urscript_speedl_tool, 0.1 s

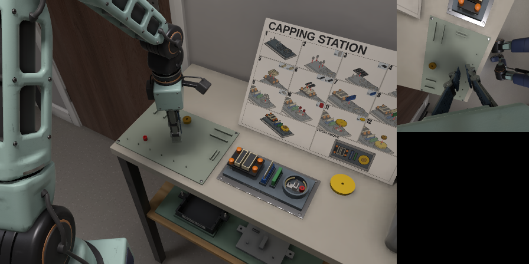R -101 694 632, 0 100 1, 2 1 -100, 19. Base. Camera 775, -5 74 67, 100 6 0

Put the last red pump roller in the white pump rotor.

speedl(in_tool([-0.192, -0.114, 0.011, -0.01, 0.02, -0.27]), a=5)
rq_move(221)
set_base([0.000, 0.000, 0.00])
